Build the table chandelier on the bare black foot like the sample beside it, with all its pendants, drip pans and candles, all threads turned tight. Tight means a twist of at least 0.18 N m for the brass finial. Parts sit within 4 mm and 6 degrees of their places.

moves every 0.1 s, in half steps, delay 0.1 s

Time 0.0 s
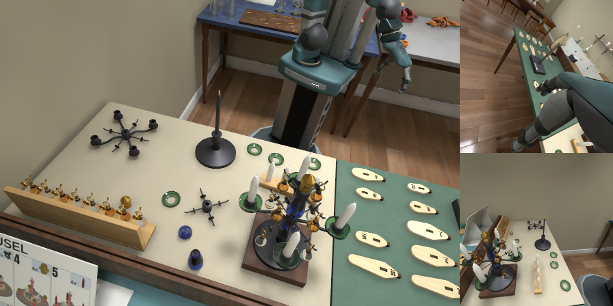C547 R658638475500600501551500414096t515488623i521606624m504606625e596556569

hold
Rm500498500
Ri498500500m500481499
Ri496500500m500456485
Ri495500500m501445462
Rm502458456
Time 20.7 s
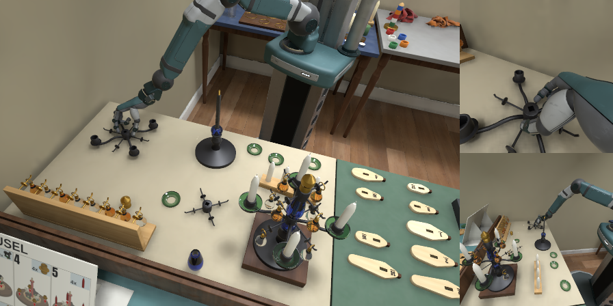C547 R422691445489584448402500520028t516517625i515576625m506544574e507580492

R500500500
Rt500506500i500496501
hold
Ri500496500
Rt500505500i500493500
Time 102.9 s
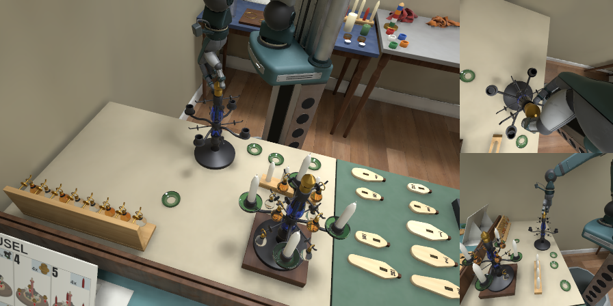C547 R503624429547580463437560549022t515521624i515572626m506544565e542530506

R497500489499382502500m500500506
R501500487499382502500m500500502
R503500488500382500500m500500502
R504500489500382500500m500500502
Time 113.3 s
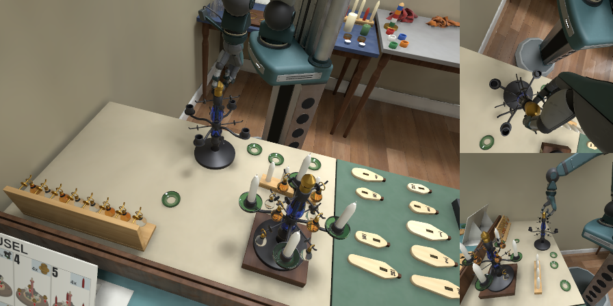C547 R505624429461580454551560561017t515526624i515572626m506543574e547528507

R505500496500560500500t501506498i501489498m500500498
R507502492501592498500t502511497i502485497m500500497
R506502490500608500500m500500497
R503500488500616500500t502512497m501500497
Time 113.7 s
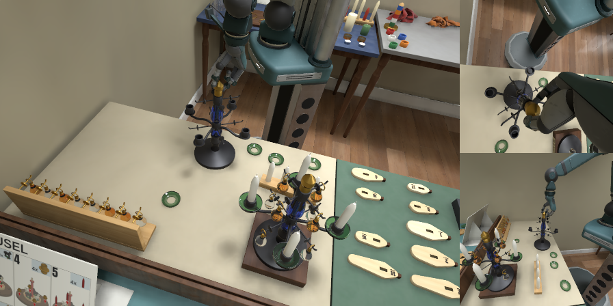C547 R505624429445580477574560532014t514527624i516568625m506543571e546530503

R499500486500616500500m501500497
R496500486500616500500m500500497
R494500487497618501500m500500497
R491500488497618501500
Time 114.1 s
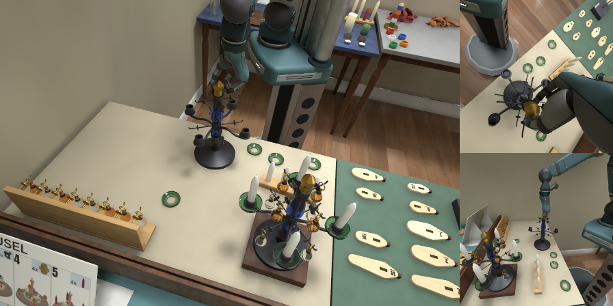C547 R505624429446580526573560467014t515527624i516568625m506543568e543533497

R489500491497618501500m500500497
R486500492500618500500
R487500495500616500500
R485500498498616499500t502512497m500501498
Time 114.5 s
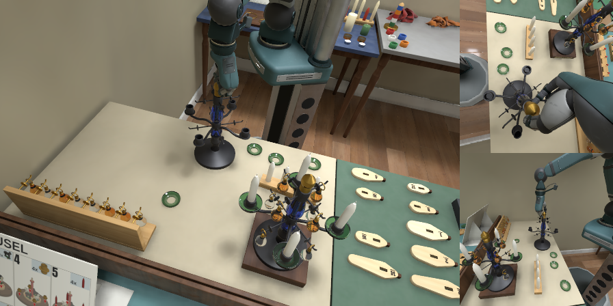C547 R504624428489580560514560422014t515527624i516567625m506543565e540535494

R486500501497618501500
R486500504500618500500
R487500506500618500500
R489500507500618500500
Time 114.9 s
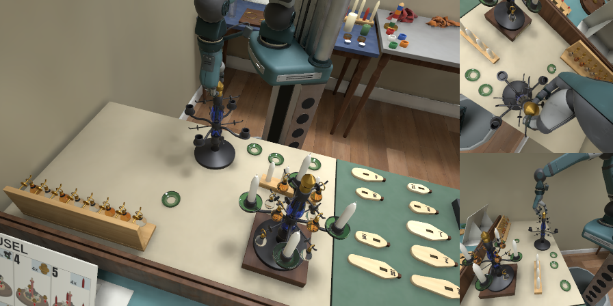C547 R504624428532580551458560432014t516526624i516567625m506544563e538534496

R490500510500618500500
R493500512500616500500
R496500511500616500500
R499500513500618500500
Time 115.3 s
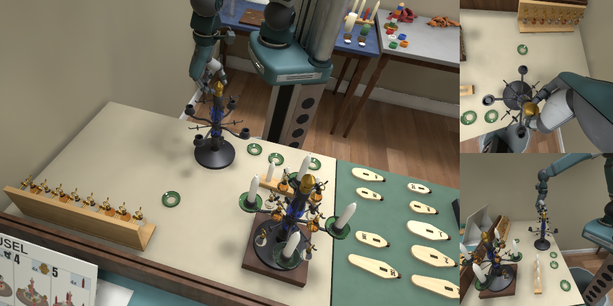C547 R503624429560580503420560495014t515526624i516566625m506544563e540531502

R501500514500618500500
R503500511501616498500
R506500510501616498500
R508500509500618500500
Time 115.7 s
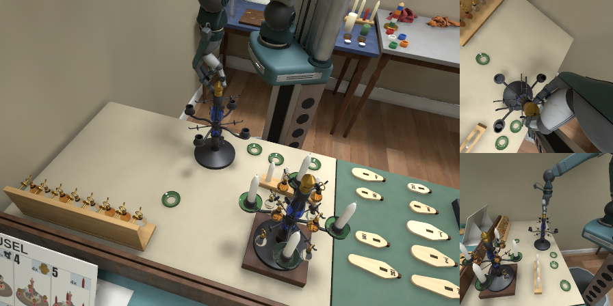C547 R504624429547580462438560550014t514526624i516567625m506544563e543529507

R510500506500618500500t504513497i500492498
R511500504501614498500
R511500502501606498500
R509500501501580498500
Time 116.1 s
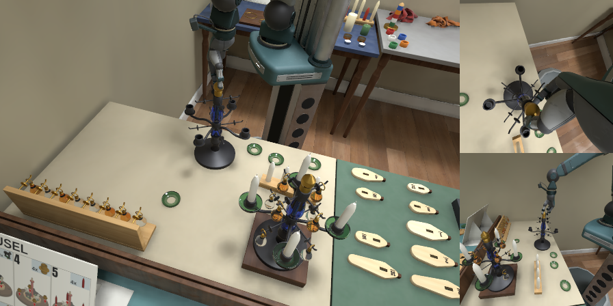C547 R504624430503580440496560580014t514526624i515567625m506544563e547528509

R504500500500540500500
hold
hold
Rt503510498i501493499
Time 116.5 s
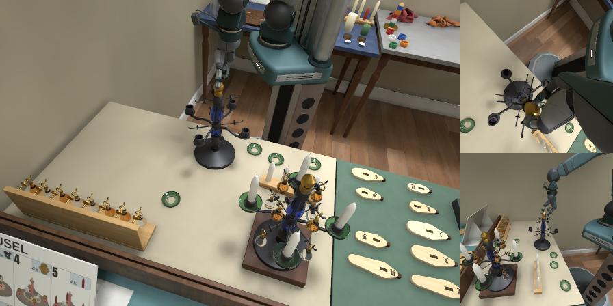C547 R504624430487580441517560578014t514527624i515567625m506544563e547528509

R498500499500492500500t501503500i500498500
R493500500500460500500t500499500i500501500
R488500500500422500500t500497500i500503500
R488500497500396500500t499497500
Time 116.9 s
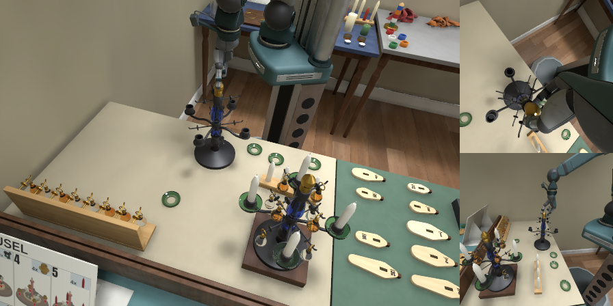C547 R504624430504580440495560580017t515525624i514570625m506544563e546528509

R489500496500386500500
R491500492499382502500t500498500m500500502
R492500491499382502500i500501500m500499506
R493500489499382502500t501499500m500498507
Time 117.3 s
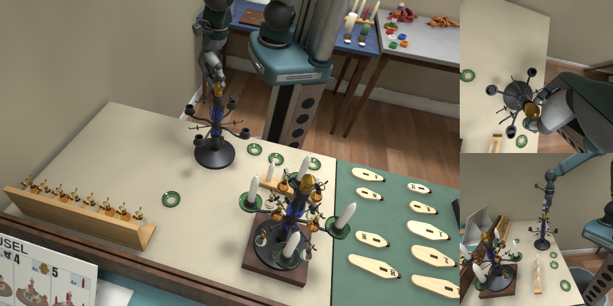C547 R503624429547580463437560549020t514522624i515571625m506544565e543529506

R494500490499382502500t501499500m500499507
R497500489499382502500m500500502
R501500487500382500500m500500502
R505500487500382500500m500500502
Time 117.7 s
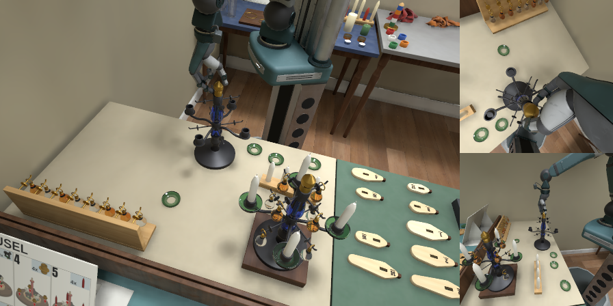C547 R503624429559580511421560485021t515522624i515572625m506543571e539532501

R507500488500382500500
R508500491499382502500m500501502
R511500493500382500500
R512500495500382500500
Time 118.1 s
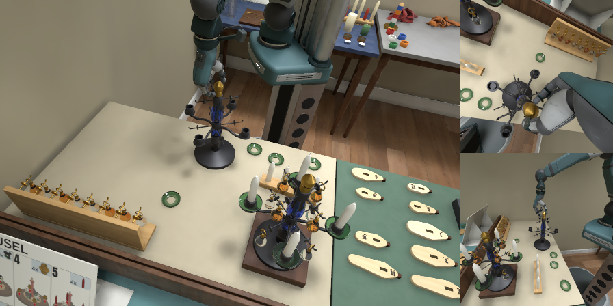C547 R504624428530580552459560431021t515522624i515572625m507543573e538534496

R513500498500382500500m500500501
R513500501500382500500
R512500503500382500500
R510500506500382500500
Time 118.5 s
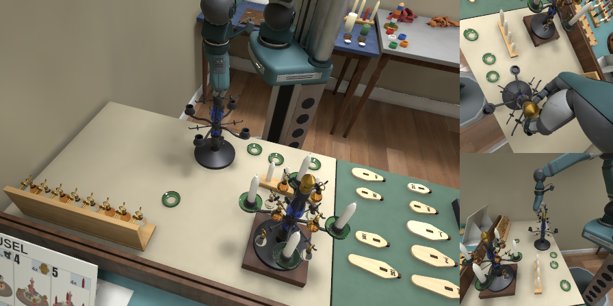C547 R504624428481580557525560424021t515522624i515572625m507543574e540534494

R511500509502382501500
R508498509503382499500
R506498513503382499500
R504500514500382500500
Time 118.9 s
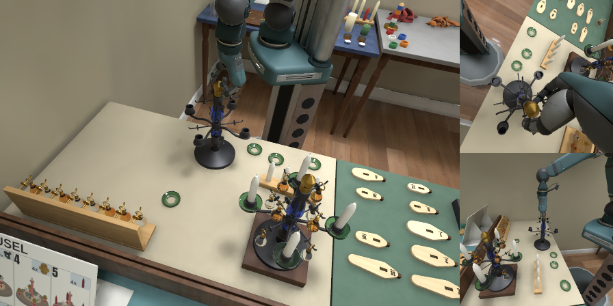C547 R505624428445580524574560469021t515522624i515572625m507543574e544532498

R501500514500382500500
R497500512500382500500
R496500511501384498500
R494500510500394500500
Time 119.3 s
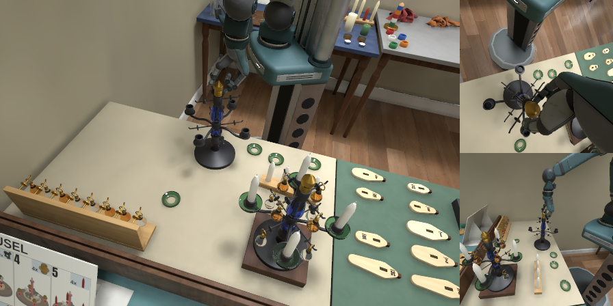C547 R505624429446580474572560535021t515522624i515572625m507543574e547529504

R493498508500412500500
R495498504500446500500
R499500502
hold
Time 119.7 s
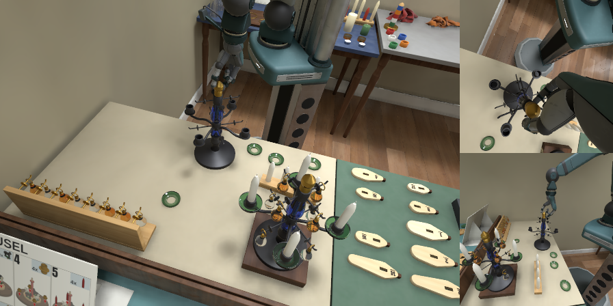C547 R505624430462580454551560561021t515522624i515572625m507543574e547528507

hold
R500500500500500500500t500505500i500495500
hold
Ri501500500
R498500499500506500500t500504500i500501500
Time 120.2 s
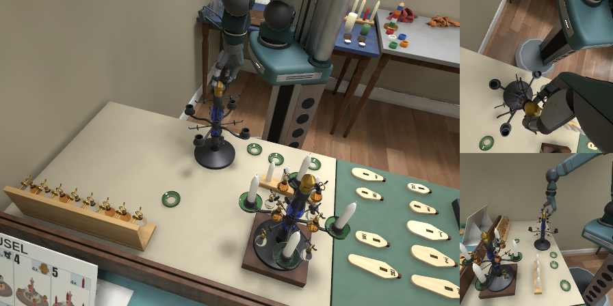C547 R505624430462580454551560562017t515525624i515570626m507543574e547528507

R502500497500540500500t500503499i501494499
R507500492500578500500t501504499i501490498m500500498
R509502489500602500500t501504499i501489498m500500497
R505500487500612500500t502506499m500500497
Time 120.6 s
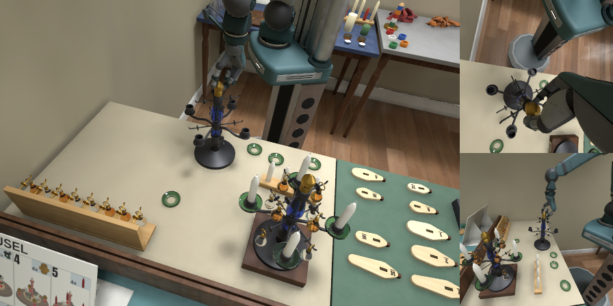C547 R505624429447580471570560539015t515526624i516568625m507543573e547529504

R501500487500616500500i500493499m500500497
R496500486499618502500t501508498m500500497
R494500487497618501500t501508498i501492498m500500497
R493500489497618501500t501510498i501489498m500500497
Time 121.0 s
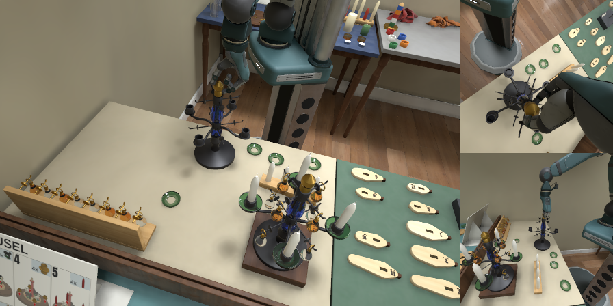C547 R505624428446580526572560466014t515527624i515568625m507543569e544532497

R490500490500618500500
R486500492500618500500t501512497i501488497m500500497
R485502494497618501500
R485500498497618501500
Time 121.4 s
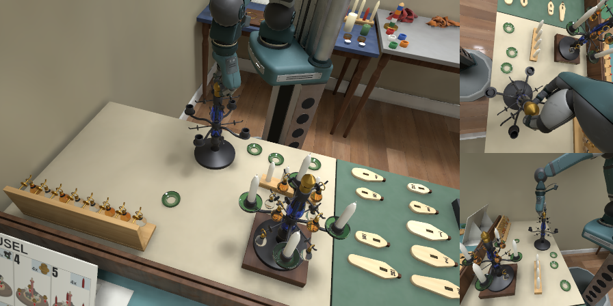C547 R505624428477580556530560426014t516527624i515567625m507543566e540535494

R486500501498616499500t501513497m500501498
R485500503500616500500
R485500505500618500500
R488500509500618500500
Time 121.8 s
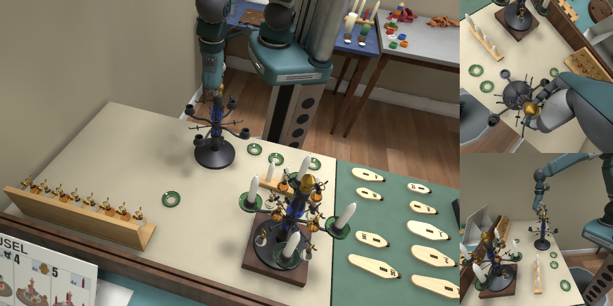C547 R504624428526580554465560428014t516526624i515567625m507544564e538534496

R490500510500618500500
R491500511500618500500
R495500513500616500500
R496500514500616500500
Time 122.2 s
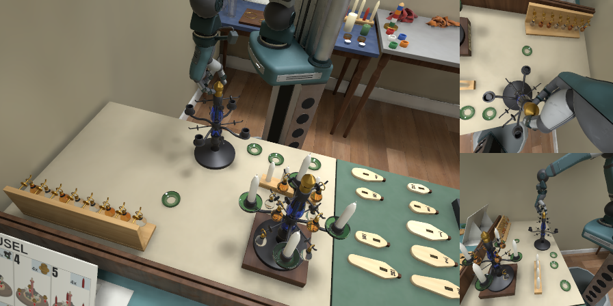C547 R503624429558580516423560479014t514526624i515566625m507544564e539532501

R499500513500618500500
R504500514500618500500
R506500513501618498500t506514496m500501499
R510500510501618498500
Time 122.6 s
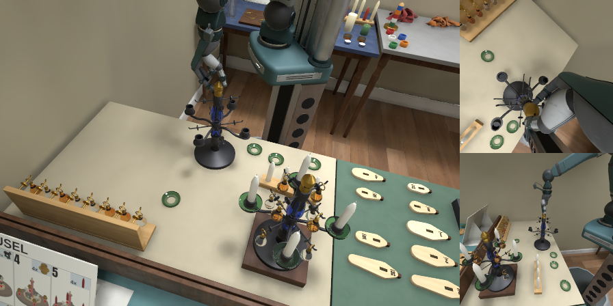C547 R503624429550580467433560543014t512526624i516566625m507544564e543529507

R511500509501618498500
R513500505501616498500
R513502501501610498500
R512502500501598498500t507513497
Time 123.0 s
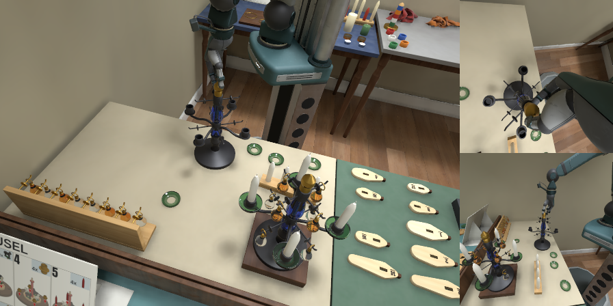C547 R504624430509580440488560579014t512527624i516566625m507545563e547528510

R508502498501562498500
hold
R499502497500504500500
Rt508513497
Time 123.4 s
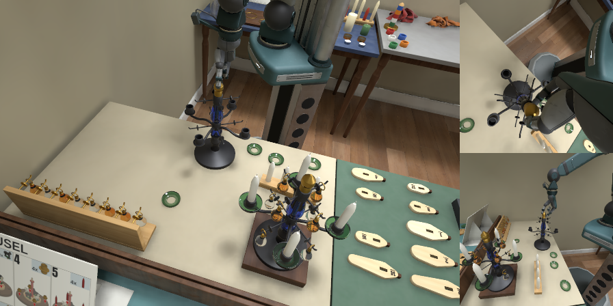C547 R504624430487580441517560578014t513527624i516566625m507545563e547528509

R500500500
hold
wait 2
R498502496t507512497i501492498
R498502496500494500500t503505499i500497499
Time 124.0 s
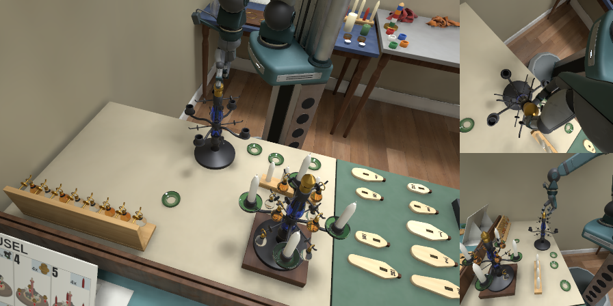C547 R505624430488580441517560578014t514527624i516566625m507545563e547528509

R493504496497464501500t500499500i500501500
R487506495495430504500t500497500i500502500
R487506495494406506500t500496500i500503500
R488504493495396509500
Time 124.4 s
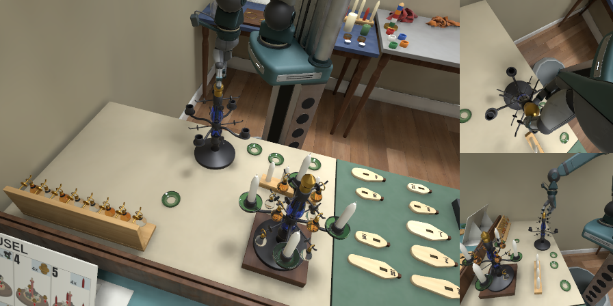C547 R504624430512579439482562576018t514524624i515569625m507545563e546528510

R490502494494392510500
R491500495495392513500
R493498492496392514500
R496498491498392515500m500499502
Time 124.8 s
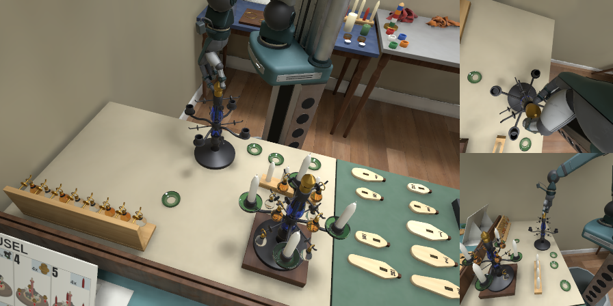C547 R503625429543579457434561545020t514522624i515570625m507545563e545528509

R496498491500392516500m500499503
R499498490501392519500t501499500i500501500m500499506
R502498489501392519500
R506498490502394520500
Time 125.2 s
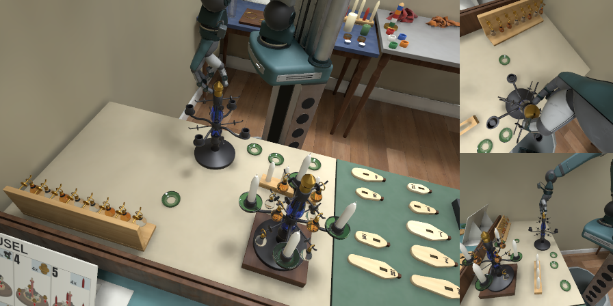C547 R503624428553585496416551483021t515521624i515571625m507544567e543529507

R508498491502394520500
R509500492503392523500t500501500
R510500494503392523500
R512498495505396524500
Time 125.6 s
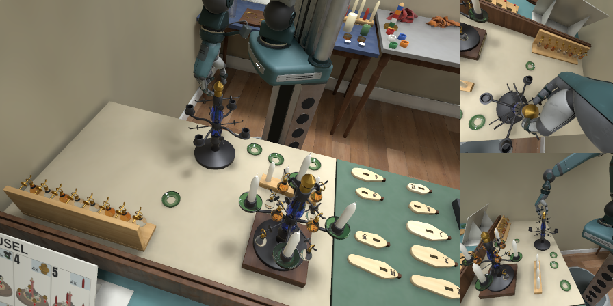C547 R503624428527591531445542427022t515521624i515571625m507544569e543530505

R513498498504406521500
R512500500503422518500
R507500500503454511500m500500501
Rm500500503
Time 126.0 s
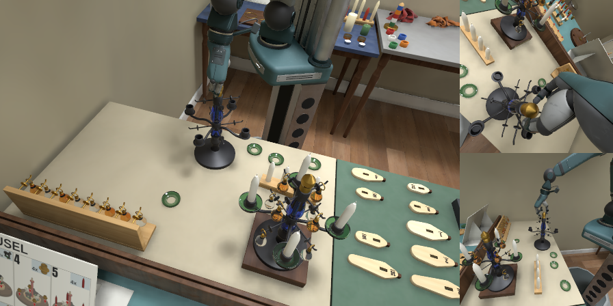C547 R504624428491591540492539408021t515522624i515571625m507544569e545529506

R500500500500498500500i500501500m500500504
hold
Rt500504501i500497501m499500503
hold
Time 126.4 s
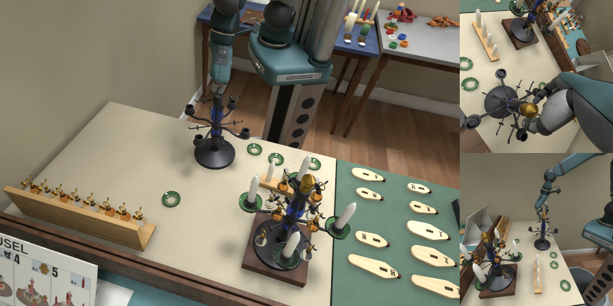C547 R504624428489591540495540408021t515522624i515572625m507544573e545529506

Rt500504500i500496500m500500501
Rt500500499i500494500
Ri500494500
Rt500499500i500495500
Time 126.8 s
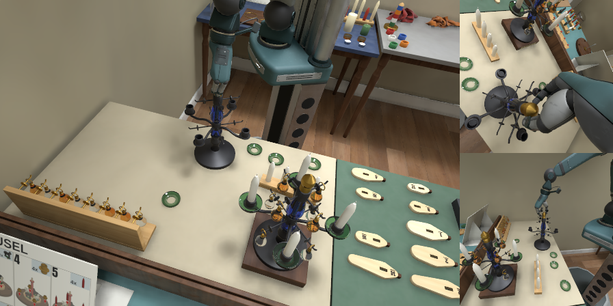C547 R504624428489591540494540408017t515523624i515566626m506544574e545529506

R500500500500502500500i500498499
R499500502499510497500t501513497i501488496m500500499
R499498502498520496500t502525493i503477491m500500497
R498498503497528494500t504532488i506469486
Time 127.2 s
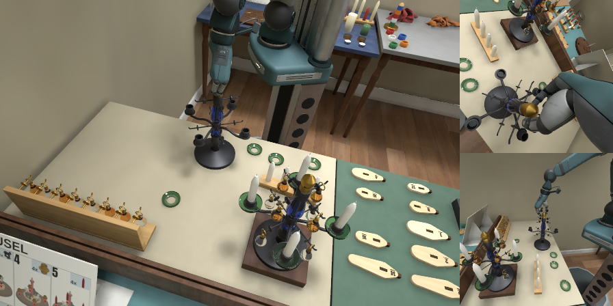C547 R504624428492591540490539409014t515525624i515564625m507544574e545529506

R498498503497532494500t504530489m500500497
R499496502497532494500t505530489i506469486m500500497
R496496502495532493500m500500497
R496498502495532493500m500500497
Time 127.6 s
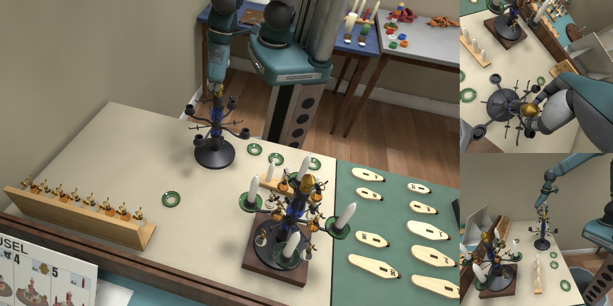C547 R504624428505592538472538412012t511526624i515563625m507544570e545529506

R496498502495534493500
R495498504497534494500t511530489m500500497
R495498504497532494500
R495498504497532494500t514530490i505471487m500500497
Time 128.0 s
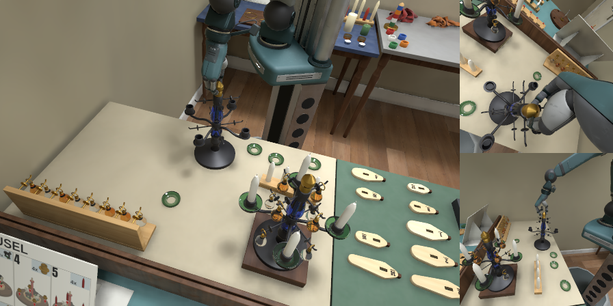C547 R504624428518593532454537419011t508527623i516563625m507544566e545529507

R497498505495534493500
R497498505495534493500t514530489m500501498
R495498504495534493500
R495498504497534494500
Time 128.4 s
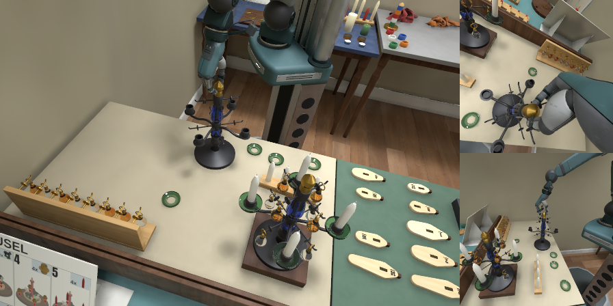C547 R504624428530593523438537431012t508527623i515563625m507545564e545528508

R497498505497532494500t516530489m500500499
R497498505497530494500
R497498505497528494500
R497498505498518496500
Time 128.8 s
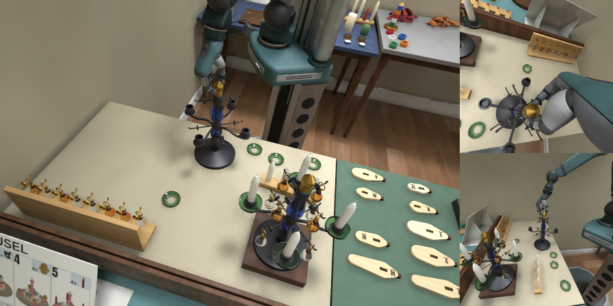C547 R504624428538591514427539444012t507527623i515563625m507545563e545528509

Rt518530489
hold
hold
Rt508516496i502485495
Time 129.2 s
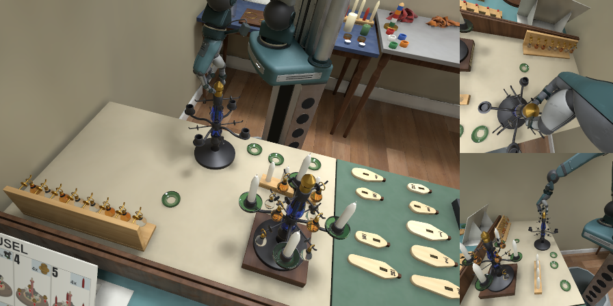C547 R503624429539591511424539448012t511527624i515563625m507545563e545528510

Rt499500500i500500501
Rt499498500i500502500
Rt499496500i500504500
R500500500t502494500i500507499m500500502
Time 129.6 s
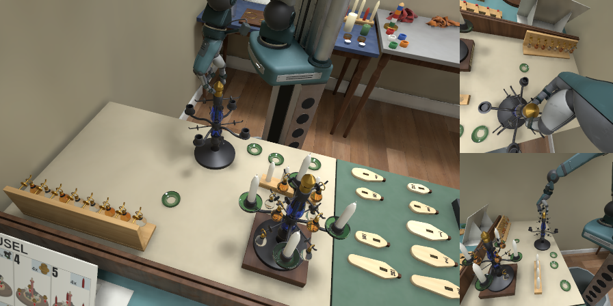C547 R504624429540591511424539448016t509524624i515566626m507545563e545528510

Rt504495500i500507499m500499507
Rt504498501i500504500m500498507
Rt503501500m499499507
Rt502501500m499500505
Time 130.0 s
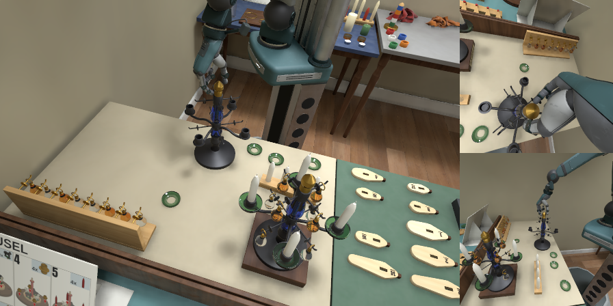C547 R504624428540591511424539448023t513520624i515572625m507543569e545528510

Rt502501500
Rm500500502
hold
Rm500500501
R501500498502482504500
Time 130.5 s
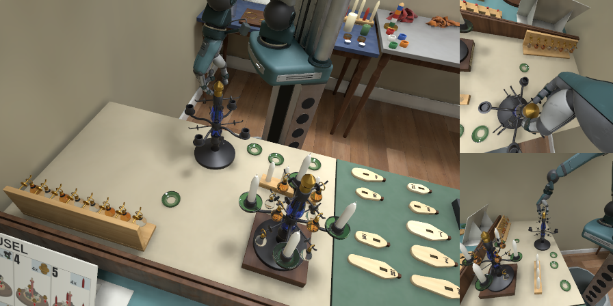C547 R504624429540591511424539448022t515521624i515573625m506543573e545528510

R505498496507446511500
R507498495512414519500
R510500494513398521500
R510500494513400521500
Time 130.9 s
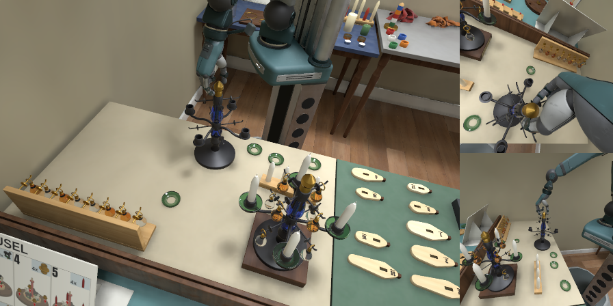C547 R504624429522593530449537422022t515521624i515573625m506543574e545529507

R511500497511408520500
R508500498508434514500
R504500500503468506500
hold
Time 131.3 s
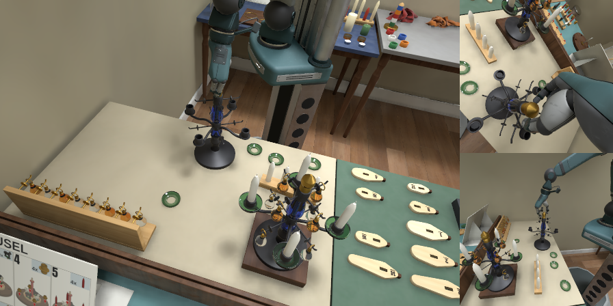C547 R504624428490591540494540409022t515521624i515573625m506543574e545529506

hold
Rt500504500i500495500
hold
Rt500504500i500495500
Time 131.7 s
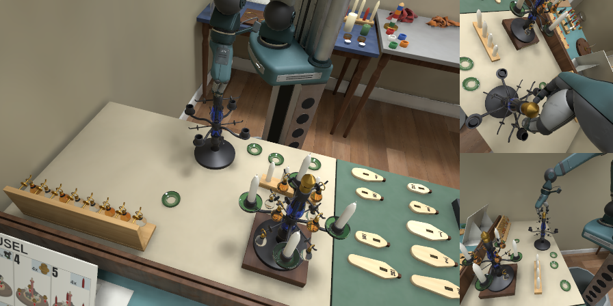C547 R504624428489591540495540408017t515524624i515569625m506543574e545529506

Rt500504500i500495500
Ri500495500
R500500500500502500500t500504499i500495499
R500500500499510497500t501516496i502483495m500500498
R498500499498520496500t503527490i505473489m500500497
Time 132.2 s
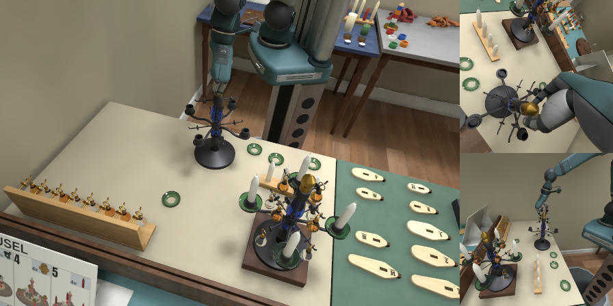C547 R504624428490591540494540408014t515526624i515566626m506543574e545529506

R498498499497528494500t504531488i506470487m500500497
R498498499497532494500t504532488i504470487m500500497
R498498499497532494500t505531488m500500497
R496496500495532493500m500500497
